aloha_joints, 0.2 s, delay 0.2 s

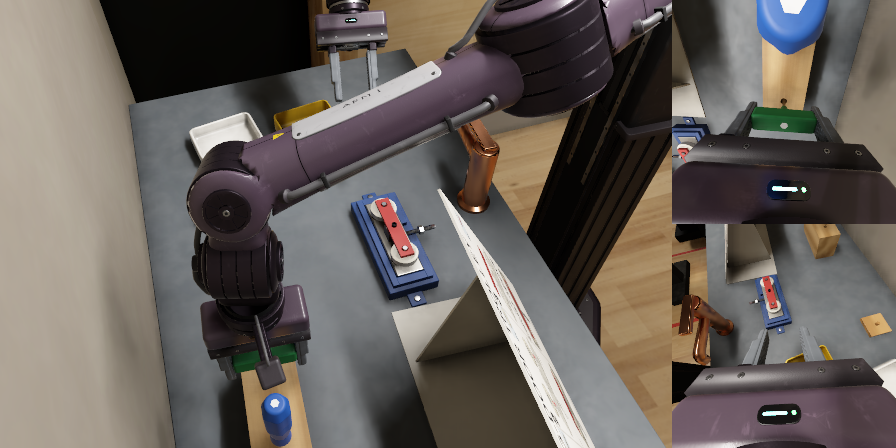R joints 27 49 -46 114 -55 -6 -137, 409 -24 169, 11 74 -66, 99 -14 0, 44. L joints 84 26 -118 33 -67 22 11, 628 369 110, 0 0 -100, 100 -3 0, 75. Torso joints 882. Base. Camera 612 704 774, -14 -61 -78, -97 24 -2
[1.469, 0.453, -2.066, 0.572, -1.170, 0.390, 0.199, 0.69, 0.466, 0.852, -0.809, 1.995, -0.954, -0.106, -2.382, 0.40, 0.882, 0.000, 0.000, 0.000]

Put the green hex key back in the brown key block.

[1.463, 0.447, -2.067, 0.562, -1.165, 0.392, 0.198, 0.60, 0.466, 0.853, -0.809, 1.995, -0.953, -0.105, -2.383, 0.40, 0.882, 0.000, 0.000, 0.000]
